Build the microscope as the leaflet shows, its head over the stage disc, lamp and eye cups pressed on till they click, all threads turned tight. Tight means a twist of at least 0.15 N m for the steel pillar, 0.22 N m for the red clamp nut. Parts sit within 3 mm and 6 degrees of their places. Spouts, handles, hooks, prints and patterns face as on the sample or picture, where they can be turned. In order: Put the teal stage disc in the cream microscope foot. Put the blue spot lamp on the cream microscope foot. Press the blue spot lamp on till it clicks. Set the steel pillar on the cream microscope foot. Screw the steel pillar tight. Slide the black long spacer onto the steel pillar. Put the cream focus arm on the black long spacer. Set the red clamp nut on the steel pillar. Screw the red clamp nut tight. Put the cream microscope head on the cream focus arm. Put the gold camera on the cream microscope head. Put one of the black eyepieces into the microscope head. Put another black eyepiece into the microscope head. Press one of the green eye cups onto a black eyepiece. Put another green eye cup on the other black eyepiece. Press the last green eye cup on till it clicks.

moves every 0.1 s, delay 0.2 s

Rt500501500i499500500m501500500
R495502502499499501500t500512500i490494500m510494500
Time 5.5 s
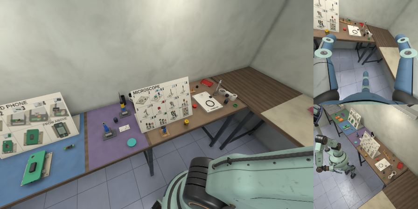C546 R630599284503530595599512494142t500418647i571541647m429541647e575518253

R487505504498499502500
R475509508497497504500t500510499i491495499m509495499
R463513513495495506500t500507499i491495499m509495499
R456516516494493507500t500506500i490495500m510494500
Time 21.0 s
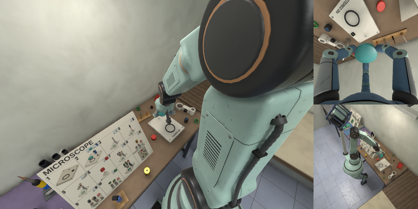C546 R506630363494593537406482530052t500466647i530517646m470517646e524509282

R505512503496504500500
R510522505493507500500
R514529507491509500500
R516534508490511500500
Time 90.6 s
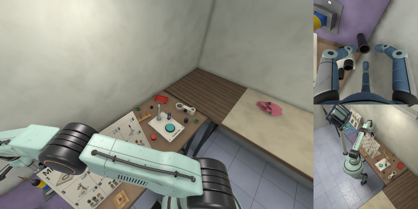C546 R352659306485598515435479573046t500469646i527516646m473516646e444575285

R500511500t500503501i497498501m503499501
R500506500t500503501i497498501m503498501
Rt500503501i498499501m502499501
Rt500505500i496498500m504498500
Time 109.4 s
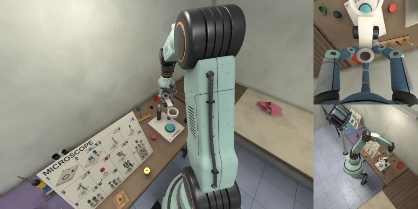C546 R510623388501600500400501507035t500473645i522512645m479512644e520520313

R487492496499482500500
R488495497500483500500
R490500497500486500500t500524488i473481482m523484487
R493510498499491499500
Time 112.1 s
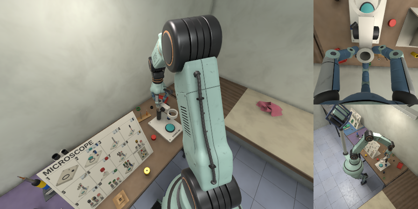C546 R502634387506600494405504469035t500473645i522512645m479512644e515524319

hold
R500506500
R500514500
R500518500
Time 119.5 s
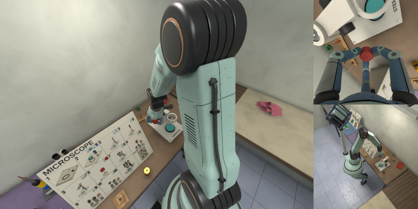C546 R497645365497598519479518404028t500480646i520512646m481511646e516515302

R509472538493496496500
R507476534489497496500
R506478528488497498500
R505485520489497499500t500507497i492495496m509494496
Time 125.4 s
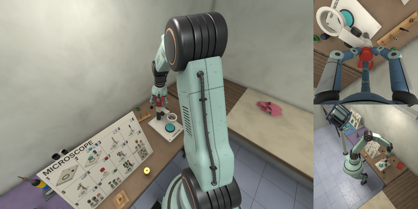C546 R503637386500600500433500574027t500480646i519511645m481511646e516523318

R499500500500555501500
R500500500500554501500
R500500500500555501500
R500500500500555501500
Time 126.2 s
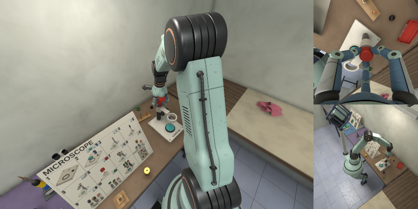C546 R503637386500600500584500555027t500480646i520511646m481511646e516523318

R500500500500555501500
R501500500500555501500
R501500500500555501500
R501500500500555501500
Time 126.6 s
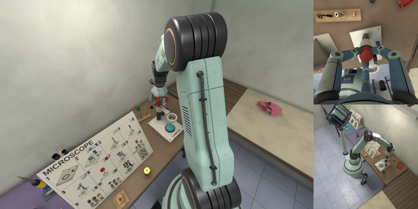C546 R503637386500600501597500476027t500479646i520511646m481511646e516523318

R501500499499553501500
R500500499499545501500
R500500499500536500500t500510496i489494495m511493495
R500500499500520500500t500503499i496498499m504497499
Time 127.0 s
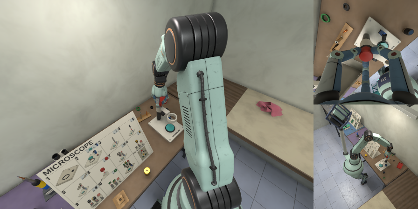C546 R503637386499600500560501420027t500479646i520511646m481511646e516523318

Rt500499500i501501500m499501500
Rt500497500i502502500m497502500
R500500499500496500500t500497500i503503500m496502500
R500500500500486499500
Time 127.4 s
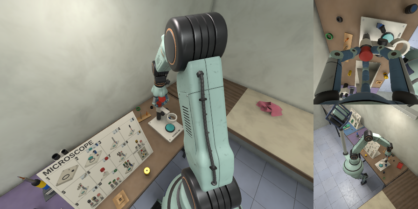C546 R502637386500600500538501408031t500476647i522511646m480512646e516523318

R500500500500474499500i501500500m499501500
R500500500500462500500t500498500
R500500500500453500500i500501500m499501500
R500500500500449499500t500498500
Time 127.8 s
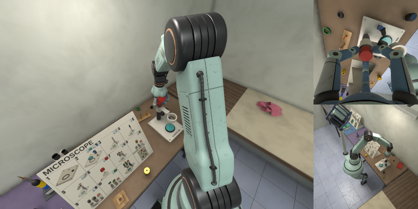C546 R503637386500600500569500428036t500474647i524513646m477513646e516523318

R500500500501448499500
R500500500501449500500i501500501
R501500500500449499500
R500500500500449499500
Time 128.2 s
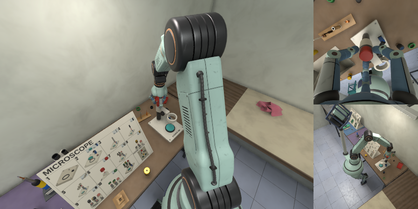C546 R503637386500600501599500486039t500472647i523514646m476514646e516523318

R500500500500448499500
R500500500500448499500
R500500500500449500500
R500500500500448500500
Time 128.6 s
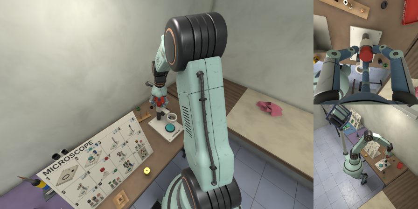C546 R503637386500600500581500558039t500472647i524514647m476514646e516523318

R500500500500448499500
R500500500500448499500
R500500500500449499500
R500500500501449500500
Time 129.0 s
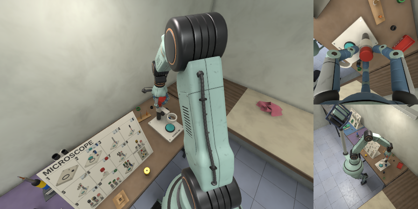C546 R503637386500600500507500600039t500472647i524514647m476514646e516523318

R500500500500449500500
R500500500500448499500
R500500501500449499500
R500500500501448499500
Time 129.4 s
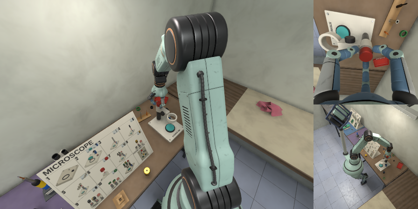C546 R503637386500600500444500583039t500472647i524514647m476514646e516523318

R500500500501448499500
R500500500500448499500
R500500500500448499500
R500500500500448499500
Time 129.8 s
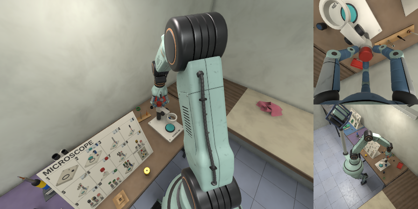C546 R503637386500600501402500521039t500472647i524514647m476514646e516523318

R500500500500449499500
R500500500500449500500
R500500500500449500500
R500500500501449499500
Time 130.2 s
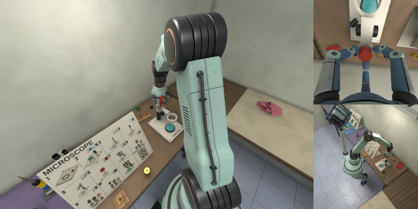C546 R503637386500600500415500447039t500472647i524514647m476514646e516523318

R500500500501450499500t500505500i495497500m504498501
R500500500500456499500
R500500500500466500500t500505500i495497500m504498500
R500500500500482500500t500501500i494497500m505497500
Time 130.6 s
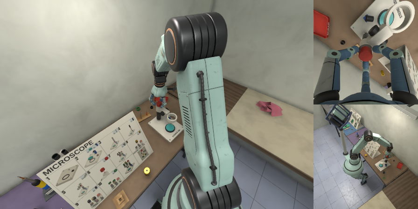C546 R503637386500600500474500403035t500475647i522512647m478513647e516523318

Ri499500499m505497499
Rt500504499i496497498m504498499
R500501500500501500500t500510496i490494495m509495495
Rt500512496i486492494m512494494
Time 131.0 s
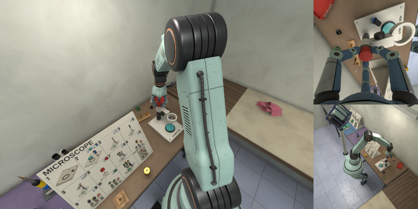C546 R503637386500600500497500400030t500476647i520511647m480511647e516523318

R500500500500501500500i487492494
Rt500510496
Rm512493494
R500500499500502500500
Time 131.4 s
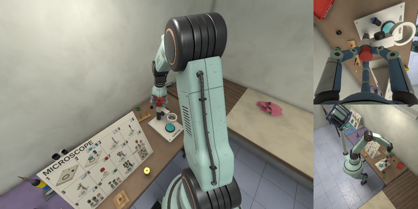C546 R503638386500600500495500400028t500478647i519511647m481511647e516523318

R500500499500513500500
R500500500500526500500
R500500500500538501500
R500500500500547501500
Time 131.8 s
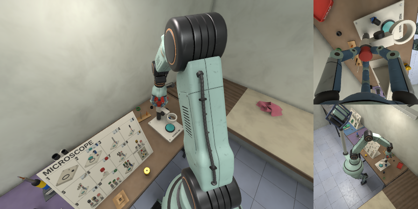C546 R503638386500600500476500403028t500478647i519510647m482511646e516523318

R500500500499551501500t500511495i486492493m512492494
R500500500499552501500t500512495i485492493m513492494
R500500499500551501500t500513494i483491491m514491492
R500500499500552501500t500514494m515490492
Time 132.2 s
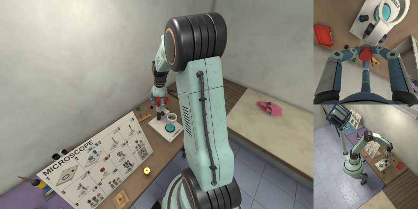C546 R503638386500600500424500436027t500478647i519510647m482511646e516523318

R500500499499552501500i483490491
R500500500499551501500m516490491
R500500500500551500500t500513494
R500499499500552500500
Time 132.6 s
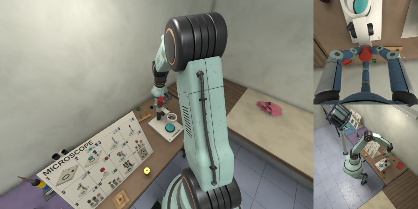C546 R503638386500600500400500507027t500478646i518511646m481511646e516523318

R500499499500552501500
R500500499500552501500
R500500499500552501500
R500499500500551501500
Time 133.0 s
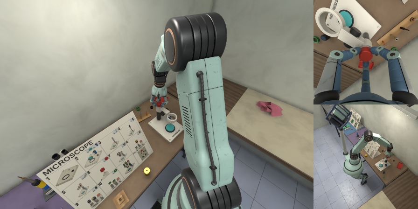C546 R503638386500600500433500575027t500478646i519511647m481511646e516523318

R500499500500551501500
R500500499500552501500
R500500499500552501500
R500499500500552501500
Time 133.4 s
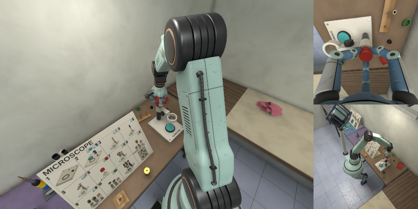C546 R503638386500600500504500600027t500479646i519511647m481511646e516523318

R500499500500552501500
R500500499500551501500
R500500499500551501500
R500499500500551501500
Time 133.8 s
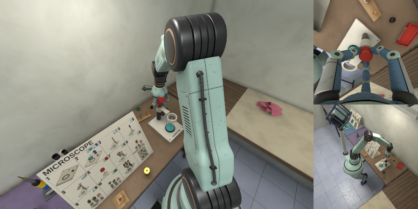C546 R503638386500600500579500562027t500479646i519511647m482512646e516523318

R500499500500552501500
R500500500500552501500
R500499500499551501500
R500499500499551501500
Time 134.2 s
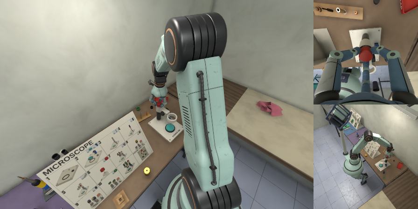C546 R503638386500600501600500499027t500478646i519510647m482511646e516523318

R500500500500552500500
R500499499500550500500
R500499499500542501500
R500500500500533501500t500510496i486493493m511492494
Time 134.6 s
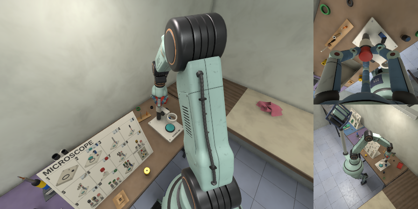C546 R503638386500600500572500430027t500478646i519510647m482511646e516523318

R500499500500519500500t500504499i495498498m504497498
Rt500499500i501501500m499501500
R500500500500500500500t500497500i503502500m498502500
R500500500500496500500t500496500i504502500m496502500
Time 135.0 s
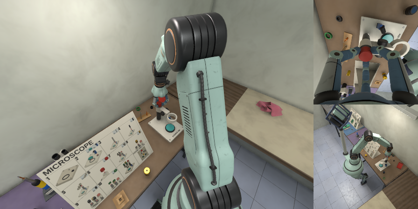C546 R503638386500600500538500408029t500477647i520511647m481511646e516523318

R500500500500486500500
R500500500500474500500i503502500
R500500500500461499500i501501500m498501500
R500500500500453499500t500499500
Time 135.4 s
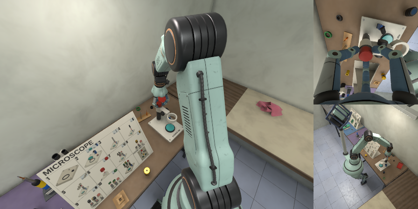C546 R503638386500600500557500418037t500473647i524513647m478514646e516523318

R500500500500449499500
R500500500500449500500
R500500500500449500500
R500500500501448499500
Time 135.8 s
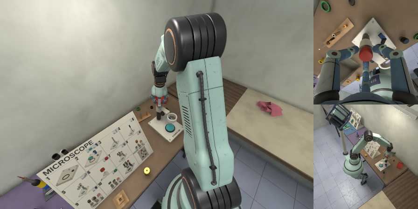C546 R503638386500600500594500467039t500472647i524513647m476514646e516523318

R500500500501448499500
R500500499500449499500
R500500500500449499500
R500500500500448500500
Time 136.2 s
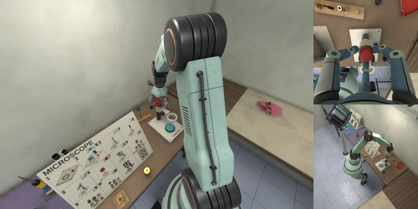C546 R503638386500600501587499550039t500472647i524513647m476514646e516523318

R500500500500448500500
R500500500500449499500
R500500500500449499500
R500500500500448499500
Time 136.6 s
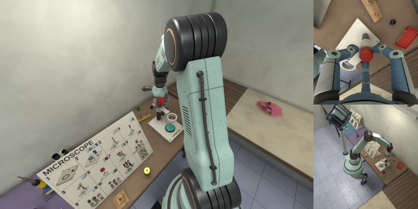C546 R503638386500600500536500593039t500472647i524513647m476514646e516523318

R500500500500449499500
R500500500500449499500
R500500500500448500500
R500500500500448500500
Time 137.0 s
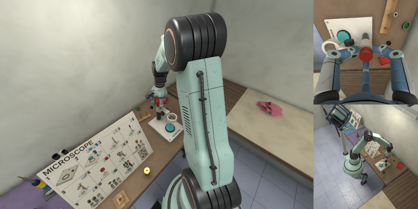C546 R503638386500600500453500588039t500472647i524513647m476514646e516523318

R500500500501449499500
R500500500501449499500
R500500500500448499500
R500500500500448499500
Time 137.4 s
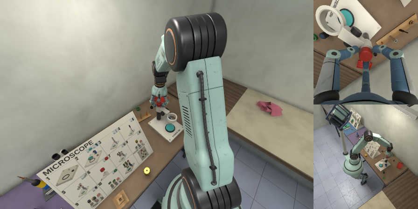C546 R503638386500600501408500539039t500472647i524513647m476514646e516523318

R500500500500448499500
R500500500500448499500
R500500500500449499500
R500500500500449500500
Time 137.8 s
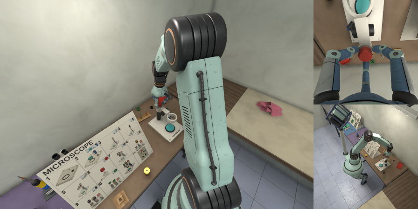C546 R503638386500600500407500464039t500472647i524513647m476514646e516523318

R500500500500448500500
R500500500501450499500t500505500i495498500m503497501
R500500500501457499500
R500500500500467500500t500505500i495498500m504497500
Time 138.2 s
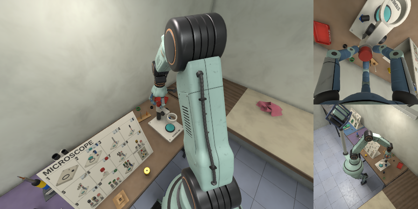C546 R503638386500600500466500406038t500473647i524513647m477514647e516523318

R500500500500482500500t500501500i495497500m505497500
Ri499499500m506497500
R500500500500500500500t500504498i496497498m504498498
R500500500500502500500t500510496i490494495m509495495
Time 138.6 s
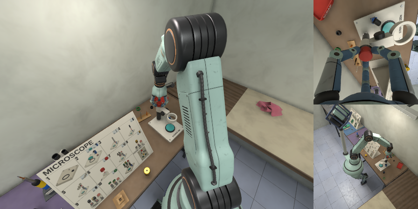C546 R503638386500600500497500400030t500476647i520512648m480511648e516523318

Rt500512495i487492493m512494493
Rt500511496
hold
Rm511494495
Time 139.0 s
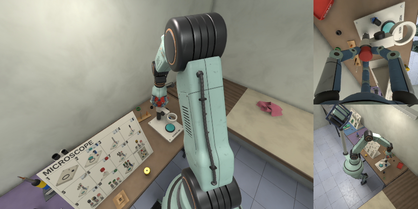C546 R503638386500600500495500400028t500477646i519511646m481510646e516523318

R500500500500502500500
R500499500500513500500
R500499500500526501500
R500500500500538501500
R500500500500546501500
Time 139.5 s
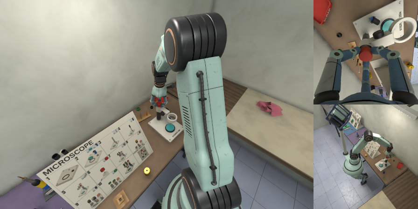C546 R503638386500600500476500403028t500478646i519511646m482511646e516523318

R500500500499551501500i487493494m511492494
R500499500499552501500t500512495i485492493m513491493
R500500499499552500500t500513495i484491492m515490492
R500500499500552500500t500514494i483490491
